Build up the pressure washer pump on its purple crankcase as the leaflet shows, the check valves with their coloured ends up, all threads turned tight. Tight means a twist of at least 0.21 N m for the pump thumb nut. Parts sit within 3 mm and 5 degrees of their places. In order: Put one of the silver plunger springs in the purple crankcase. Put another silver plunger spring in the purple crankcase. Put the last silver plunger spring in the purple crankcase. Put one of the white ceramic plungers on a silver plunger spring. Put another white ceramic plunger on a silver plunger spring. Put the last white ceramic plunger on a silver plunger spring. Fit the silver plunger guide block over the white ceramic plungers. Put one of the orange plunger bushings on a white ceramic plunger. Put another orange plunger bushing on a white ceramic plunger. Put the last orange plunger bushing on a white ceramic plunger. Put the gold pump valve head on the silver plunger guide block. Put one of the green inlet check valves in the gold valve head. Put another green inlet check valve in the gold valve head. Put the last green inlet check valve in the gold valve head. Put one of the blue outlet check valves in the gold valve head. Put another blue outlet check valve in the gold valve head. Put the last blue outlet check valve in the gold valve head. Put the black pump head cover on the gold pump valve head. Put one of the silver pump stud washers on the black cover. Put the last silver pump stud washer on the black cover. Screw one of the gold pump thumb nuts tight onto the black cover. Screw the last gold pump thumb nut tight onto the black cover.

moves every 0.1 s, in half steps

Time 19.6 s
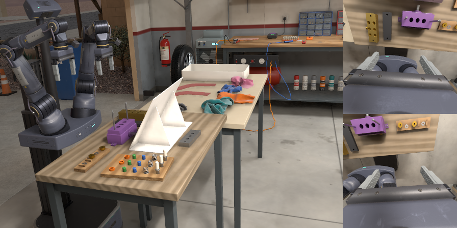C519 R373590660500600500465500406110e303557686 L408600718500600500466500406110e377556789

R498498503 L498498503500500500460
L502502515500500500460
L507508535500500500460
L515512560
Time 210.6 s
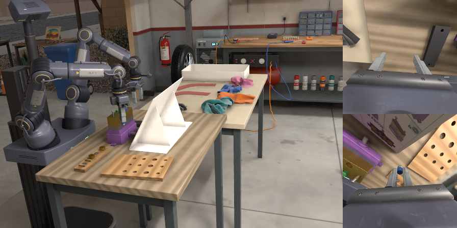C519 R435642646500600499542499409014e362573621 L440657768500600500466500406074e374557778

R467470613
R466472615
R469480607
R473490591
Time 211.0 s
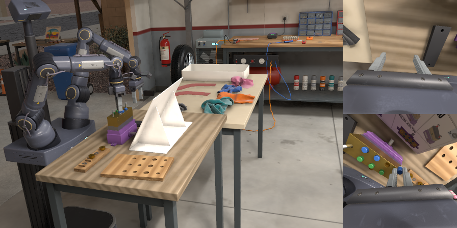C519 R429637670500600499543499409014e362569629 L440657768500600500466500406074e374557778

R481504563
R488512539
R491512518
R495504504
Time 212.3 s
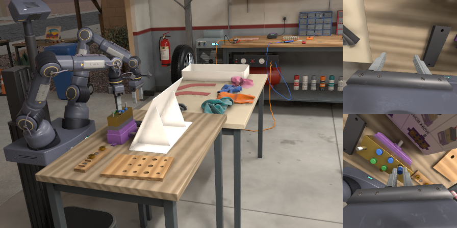C519 R427639678500600500543500410014e364569632 L440657768500600500466500406074e374557778

R498504499
R497508501
R498510499
R497508498
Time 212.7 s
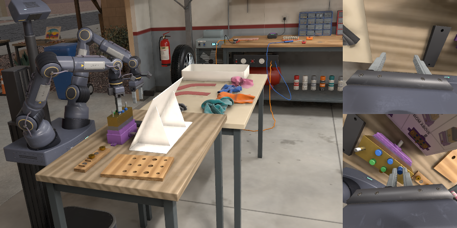C519 R427641678500600500543500410014e364569632 L440657768500600500466500406074e374557778

R497508498
R497510498
R498510499
R498508499
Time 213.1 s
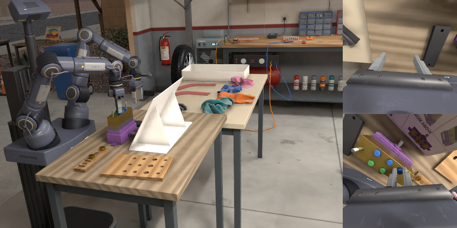C519 R427643678500600500543500410014e365569632 L440657768500600500466500406074e374557778

R497508498
R497510498
R498508499500500500513
hold
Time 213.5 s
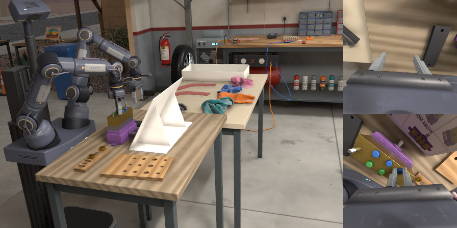C519 R427645678500600500543500410014e365570632 L440657768500600500466500406074e374557778

hold
hold
hold
hold
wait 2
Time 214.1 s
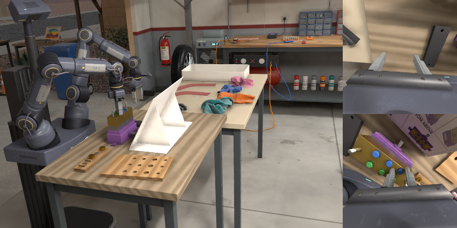C519 R427645678500600500543500410027e365570632 L440657768500600500466500406074e374557778

R496474495 L492504481
R493450491501500498506 L484510460
R485440475 L475518441
R473446451500500500500e458486477 L470524426
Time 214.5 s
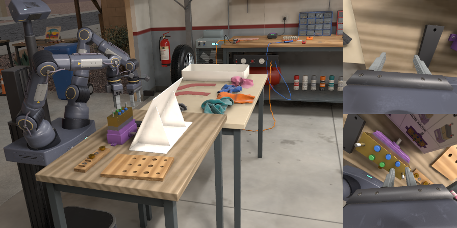C519 R425635674501600500543500410027e361568631 L437660759500600500466500406074e374557777

R460466423 L466530412
R447490401 L465534407
R443512392 L468534418
R441526388 L471532431
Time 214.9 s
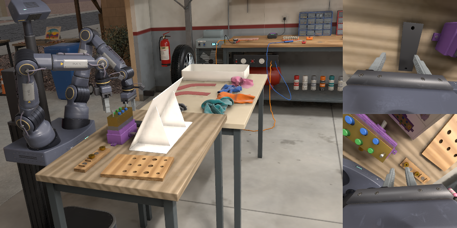C519 R414634653500600500543500410032e345564624 L430667741500600500466500406074e379557772

R442538391 L481528454
R442544391 L489522472
R446548396 L493512489
R447554398 L497504498
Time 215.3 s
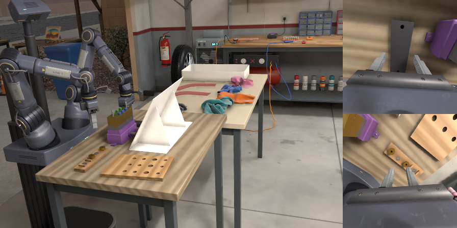C519 R403645629500600500543500410033e329561622 L428672735500600500466500406074e383558768

R450556405
R458552419
R469542442
R479532464
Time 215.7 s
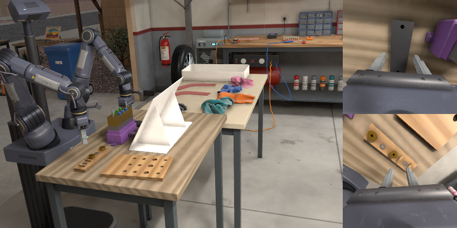C519 R395655614500600500543500410033e325562621 L428672735500600500466500406074e383558768

R490518485
hold
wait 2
R498498499
hold
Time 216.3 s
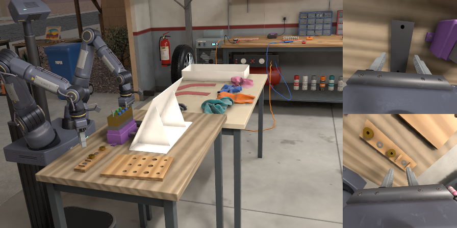C519 R394657612500600500543500410033e325562620 L429672735500600500466500406074e383558768

L498508499
L498522499500502500500
L500532500
L499534502
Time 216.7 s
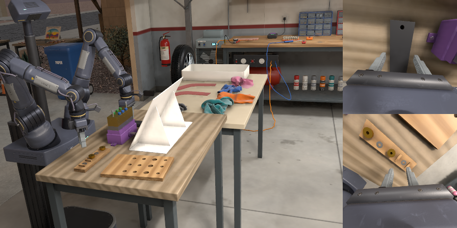C519 R394657612500600500543500410033e325562620 L429676735500600500465500406074e387559766

L497526501
L497518501
L498510499
L498504499
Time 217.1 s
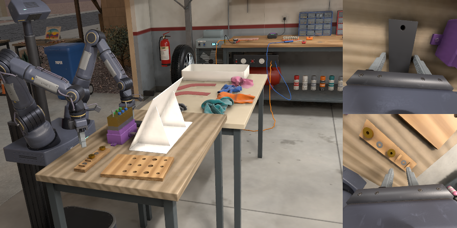C519 R394657612500600500543500410033e325562620 L429681735500600500466500406074e390560763

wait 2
L497498501500500500460
L497500501500500500460
L498500499500500500460
hold
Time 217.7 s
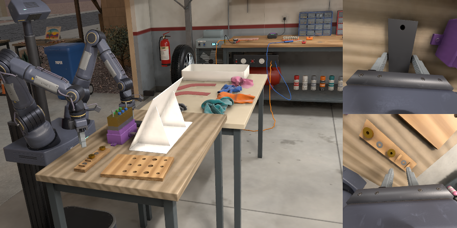C519 R394657612500600500543500410033e325562620 L429681735500600500466500406060e390560763

L500498500500500500460
L499500502500500500460
L499498502500500500490
L497498501500500500490
L498498499500500500490
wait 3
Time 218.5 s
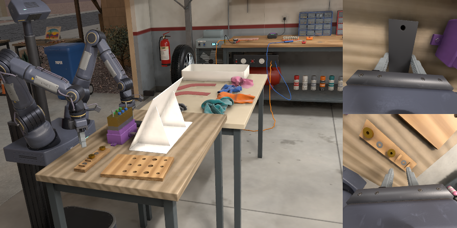C519 R394657612500600500543500410033e325562620 L429681735500600500466500406056e390560763

hold
L497480501
L492460502500504500500
L474442501498512499500
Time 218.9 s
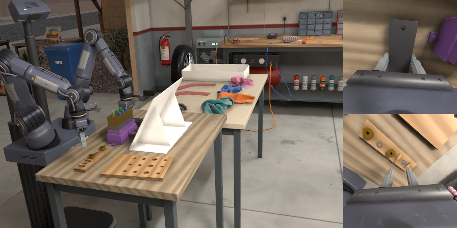C519 R394657612500600500543500410033e325562620 L428676735500600500463500407056e387559765

L455428501500524500500
L434424500500536500500
L422430498500546500500
L419430491500558500500
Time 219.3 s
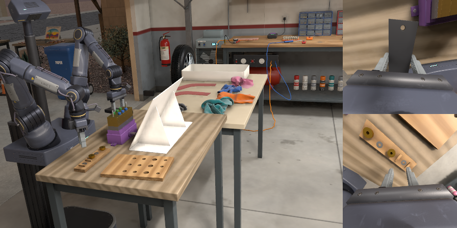C519 R394657612500600500543500410033e325562620 L413660735500600500437500422056e370556778

L424430483500566500500
L449434472500568500500
L475438460500570500500
L506442443500572500500
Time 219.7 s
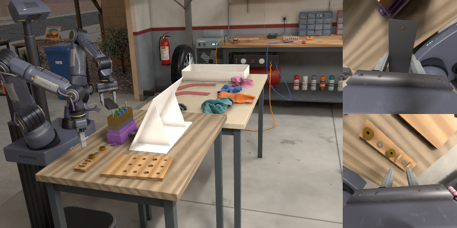C519 R394657612500600500543500410033e325562620 L404646728501600500407500463056e360558787

L528444430500572500500
L546450423500568500500
L554456425500562500500
L549462429500554500500
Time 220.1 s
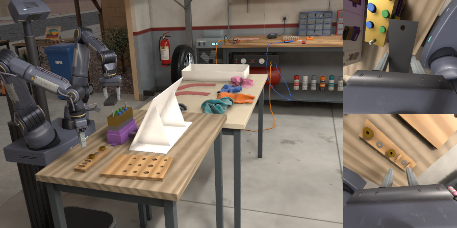C519 R394657612500600500543500410033e325562620 L415636712500600500401500512056e371556775

L538470436498544499500
L520484451498532499500
L505496468498520499500
L498500485500510500500
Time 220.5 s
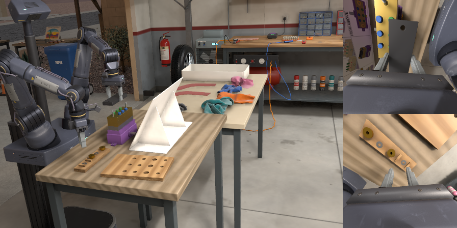C519 R394657612500600500543500410033e325562620 L419634702500600499406500533056e377556767

hold
hold
L497496501
L499496497
L507498481e505500480
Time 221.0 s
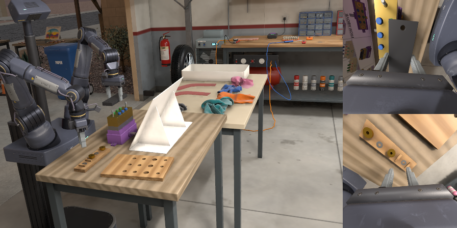C519 R394657612500600500543500410033e325562620 L419634701500600500406500534056e378556766

L516498461
L524498449
L525500447
L518502457
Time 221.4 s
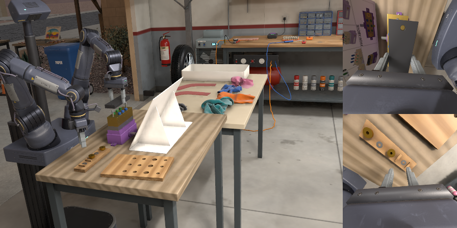C519 R394657612500600500543500410033e325562620 L424635691499600500406499534056e383557756

L511502469
L505502484
L501502494
L497504501
